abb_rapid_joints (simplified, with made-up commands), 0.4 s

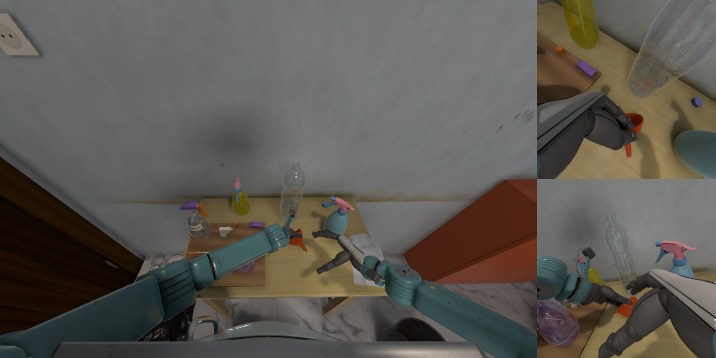R joints -3 54 -43 105 -31 3 136, 342 -163 157, 6 85 -53, 100 -7 0, 96, tips 15 -12 123, 24 106 124, 6 106 126. L joints 33 -2 -69 60 13 -48 138, 441 -118 70, 14 -80 -58, -54 -56 64, 0, tips 16 -39 124, 20 -52 125, 4 -52 125. Torso joints 484. Base. Head 0 46. Camera 104 0 743, 70 0 -72, 0 -100 0
T_ROB_R: MoveAbsJ [-3.4,54.2,-42.8,105.0,-31.4,2.8,136.1], v10, fine, tool0;
T_ROB_R: g_MoveTo 96.0;
T_ROB_R: Set_thumb [15.5,-12.3,123.0];
T_ROB_R: Set_index [23.7,106.0,124.1];
T_ROB_R: Set_middle [6.1,106.2,125.8];
T_ROB_L: MoveAbsJ [33.0,-2.4,-69.0,59.8,12.8,-47.6,138.3], v10, fine, tool0;
T_ROB_L: g_MoveTo 0.0;
T_ROB_L: Set_thumb [15.9,-39.1,124.1];
T_ROB_L: Set_index [19.8,-52.3,124.9];
T_ROB_L: Set_middle [4.1,-52.4,124.7];
Set_torso [484.3];
Set_base [0.0,0.0,0.0];
Set_head [0.0,45.9];

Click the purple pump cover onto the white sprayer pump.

T_ROB_R: Set_thumb [15.4,-12.3,123.3];
T_ROB_R: Set_index [23.6,106.1,123.9];
T_ROB_R: Set_middle [6.1,106.4,125.8];
T_ROB_L: MoveAbsJ [33.0,-2.4,-69.0,59.5,12.9,-47.6,138.3], v10, fine, tool0;
T_ROB_L: Set_thumb [16.4,-53.1,119.1];
T_ROB_L: Set_index [20.2,-44.3,122.1];
T_ROB_L: Set_middle [4.6,-47.1,122.5];
Set_base [-0.1,-0.1,0.0];
